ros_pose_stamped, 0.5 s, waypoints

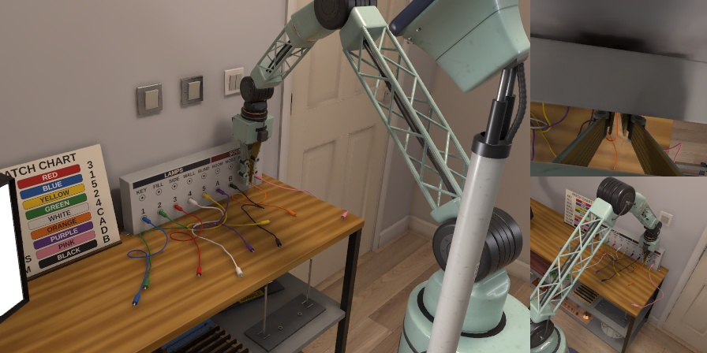R 892 -136 67, 11 0 -99, -1 -100 0, 12. Camera -284 1011 849, 62 -66 -43, -71 -70 4
pose: {position: {x: 0.8917, y: -0.1356, z: 0.0666}, orientation: {x: 0.999, y: -0.007, z: 0.053, w: 0.001}}
gripper: {position: 0.0120}

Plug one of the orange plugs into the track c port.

pose: {position: {x: 0.9052, y: -0.1352, z: 0.0675}, orientation: {x: 0.998, y: -0.006, z: 0.060, w: 0.001}}
gripper: {position: 0.0000}
